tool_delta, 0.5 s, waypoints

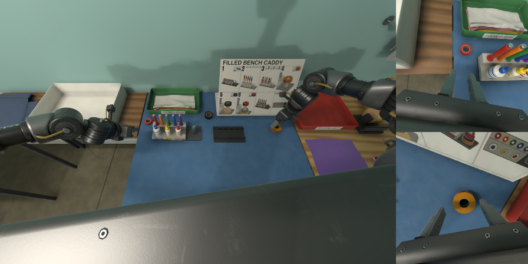R 431 646 442, -2 100 4, 85 -1 53, 76. L -317 596 374, 13 82 56, 98 -1 -22, 28. Camera 702, 0 86 51, 100 0 0

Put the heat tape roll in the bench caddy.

R499506502501495495500 L500500500
